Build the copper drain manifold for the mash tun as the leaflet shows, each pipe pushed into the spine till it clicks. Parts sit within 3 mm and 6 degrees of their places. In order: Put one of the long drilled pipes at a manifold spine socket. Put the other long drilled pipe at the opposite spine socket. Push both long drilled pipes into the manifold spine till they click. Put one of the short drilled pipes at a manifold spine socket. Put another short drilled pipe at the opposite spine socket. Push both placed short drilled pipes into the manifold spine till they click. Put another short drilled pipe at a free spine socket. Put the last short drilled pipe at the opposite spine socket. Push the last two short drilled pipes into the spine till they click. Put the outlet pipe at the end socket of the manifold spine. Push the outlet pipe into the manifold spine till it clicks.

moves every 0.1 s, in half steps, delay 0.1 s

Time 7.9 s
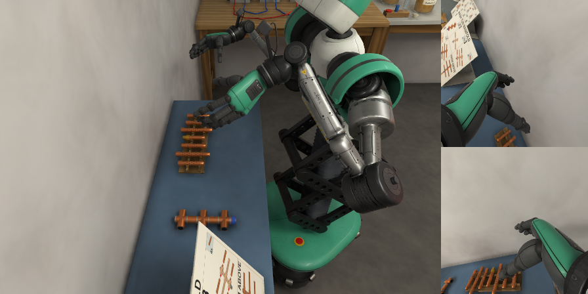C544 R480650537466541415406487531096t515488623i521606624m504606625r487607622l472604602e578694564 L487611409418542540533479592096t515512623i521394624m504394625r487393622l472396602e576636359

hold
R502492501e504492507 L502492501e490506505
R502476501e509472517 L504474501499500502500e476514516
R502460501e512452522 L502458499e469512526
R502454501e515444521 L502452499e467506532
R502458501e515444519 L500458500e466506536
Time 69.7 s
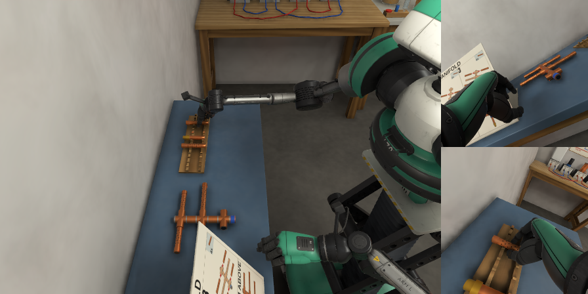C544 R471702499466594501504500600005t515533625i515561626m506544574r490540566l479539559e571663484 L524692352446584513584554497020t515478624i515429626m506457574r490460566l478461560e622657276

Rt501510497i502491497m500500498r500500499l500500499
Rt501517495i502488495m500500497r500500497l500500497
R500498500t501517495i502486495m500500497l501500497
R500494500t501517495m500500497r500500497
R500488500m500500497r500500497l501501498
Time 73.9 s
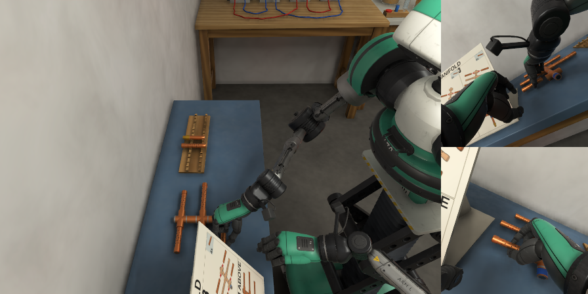C544 R495703367486593465401486502003t515534625i516559625m507545563r490543556l478542551e567673459 L524692352447584513584554497020t515478624i515429626m506457574r490460566l478461560e622657276

R501506511
R500504506
hold
hold
hold
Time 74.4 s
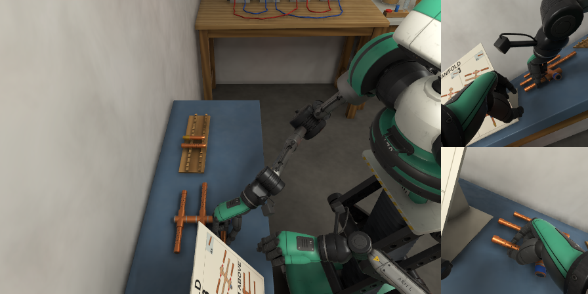C544 R495704368486592463401486501003t515534625i516559625m507545563r490543556l478542551e568673461 L524692352447584513584554497020t515478624i515429626m506457574r490460566l478461560e622657276

hold
R501500502
R500500508
R500498513
R500498515
R500498515
R500500513
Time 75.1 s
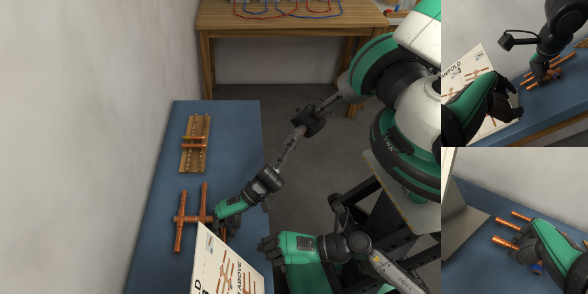C544 R495704371486592463401486501003t515534625i516559625m507545563r490543556l478542551e568673463 L524692352447584513584554497020t515478624i515429626m506457574r490460566l478461560e622657276

R502500509
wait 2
Rt502512496i502489496
R500498500t501504499i501496499
R500496500t500499500i500501500
R499492502t500499500i500501500
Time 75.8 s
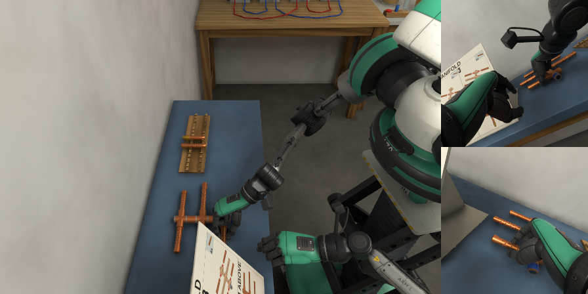C544 R495704373486592463401486501005t516533625i516560626m507545563r490543556l478542551e569673464 L524692352447584513584554497020t515478624i515429626m506457574r490460566l478461560e622657276

R498484506501496502500t500498500i499502500
R496472513505492504500t500498500i499502500
R491458529510482507500t500494500i499505500m500500502r500499501l500499501
R487448544516474511500t500490500i500510500m500501504r500498504l500500503e475456555
R480448565521464515500t500490500i500510500m500499505l500499503
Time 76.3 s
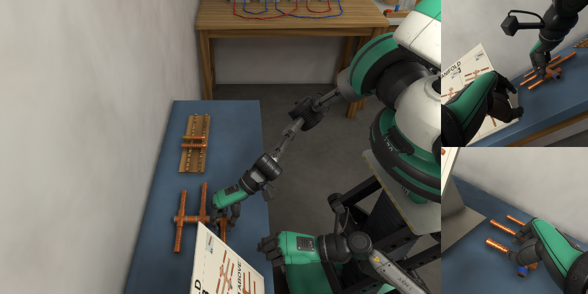C544 R494695378485594468403481488015t515526625i515566626m507545565r490542558l478541552e565668471 L524692352446583513584554497020t515478624i515429626m506457574r490460566l478461560e622657276

R475456582525458516500m500498507r500499507l501498506
R473472598525456516500m499498507
R470484606525458516500r500500504l500500503
R471494612525458516500m500500503r500500502l500500502
R471498612525458516500
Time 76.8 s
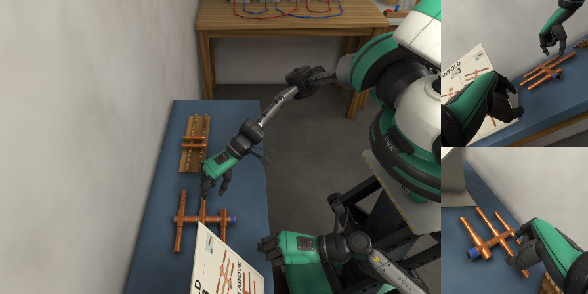C544 R487689404480597484419474447024t515520625i515574626m506543573r490541565l478540558e566649494 L524692352446584513584554497020t515478624i515429626m506457574r490460566l478461560e622657276

R470498614525460516500
R468498614524460518500
R470500614524460518500
R470500614525460516500
R471500612525458516500
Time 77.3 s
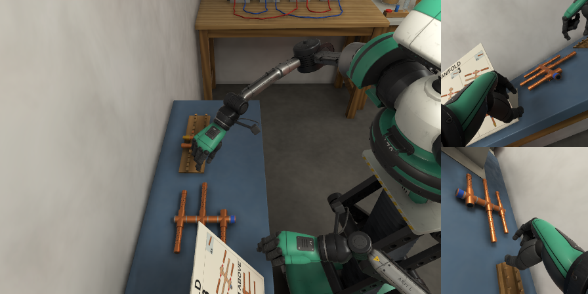C544 R479689434468595496449479416024t515520625i515574626m507543574r490540566l479539559e571634505 L524692352446584513584554497020t515478624i515429626m506457574r490460566l478461560e622657276

R474504609525458516500
R475510603526456516500
R478516594526456516500
R481520576523462515500
R487522557517470511500
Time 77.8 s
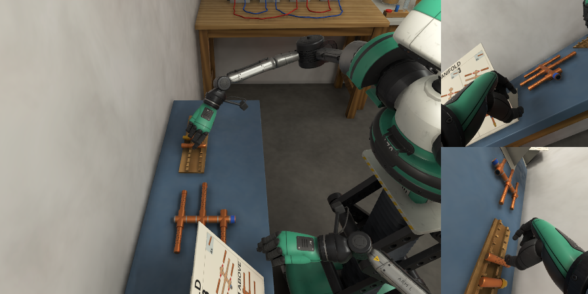C544 R471692460454589501487494401024t515520625i515574626m507543574r490540566l479539559e572634506 L524692352447584513584554497020t515478624i515429626m506457574r490460566l478461560e622657276

R492520535512480508500
R496514520507490504500
hold
R499502502
R500500500
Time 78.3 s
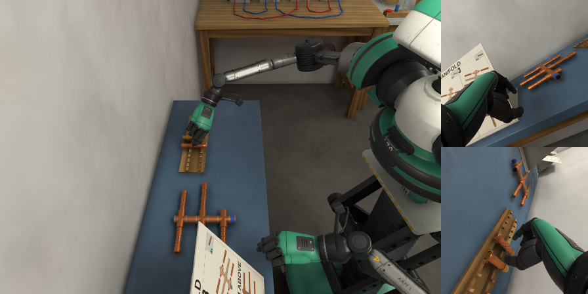C544 R470695465450587502496500400024t515520625i515574626m507543574r490540566l479539559e571635505 L524692352446584513584554497020t515478624i515429626m506457574r490460566l478461560e622657276

hold
R500500500t500505500i500496500
R501504498502498501500t500507500i500494500
R501510496t500507500i500494500
R500518494500496500500t500506500i500494500
R500524494t500506500i500494500
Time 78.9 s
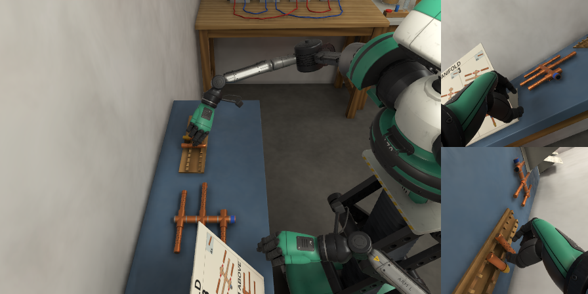C544 R470697465450587501498500400013t515527625i515567626m507543574r490540566l479539559e571636504 L524692352446584513584554497020t515478624i515429626m506457574r490460566l478461560e622657276

R500522494500498500500t499506500i500494500
R501518498t499506500i500494500
R501510498t500506500i501494500
R501504498499498502500i500497500
Rt501507498i501493498m500500499
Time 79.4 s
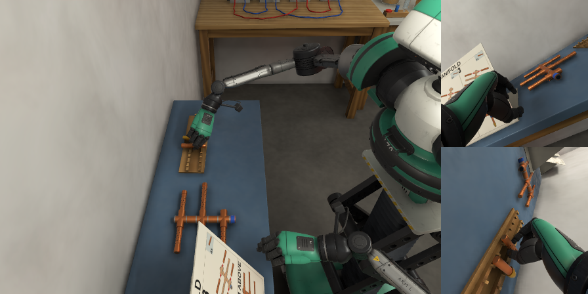C544 R470701464450586501499500400004t515533626i516561626m507543574r490540566l479539559e570638503 L524692352446584513584554497020t515478624i515429626m506457574r490460566l478461560e622657276

R498502499500500500500t502512496i502488496m500500497r500500497l500500498
Rt502516494i503484494l501500497
R500500500m500500497r500500497
Ri502486494m500500497r500500497l501501498
R500498500i502486495m500500497l501500498
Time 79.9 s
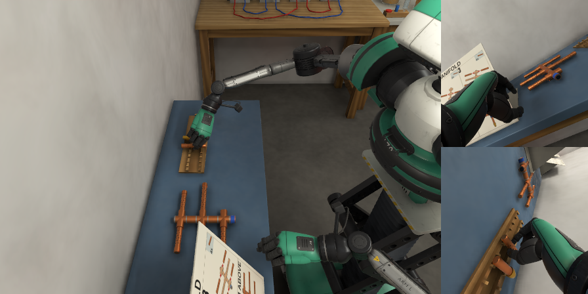C544 R470701464450586501499500400002t515534625i516559626m507544570r490540562l479540556e570638503 L524692352447584513584554497020t515478624i515429626m506457574r490460566l478461560e622657276

R500492500m500500497r500500497l500500498
R501486498
R502476492500506500500m500500497r500501497l500500498
R507470483500514500500
R513466470502528501500m500500497r499501498l500501498e518466522
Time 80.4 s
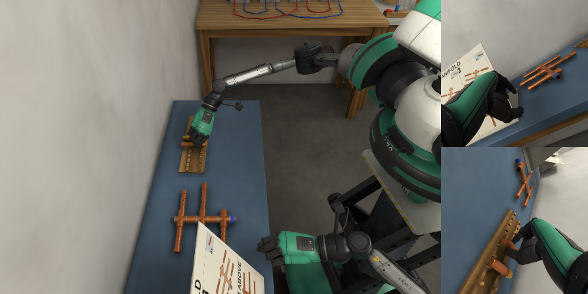C544 R470697462450587503494500400002t515534625i516560626m507544566r491541558l479540553e572636505 L524692352447584513584554497020t515478624i515429626m506457574r490460566l478461560e622657276

R519466458500540500500e518462522
R522470446499544502500e514470517
R527480439498544501500m500501498r500501499l500501499e507490506
R528486433498546499500e501516496
R531490424500550500500e491546481
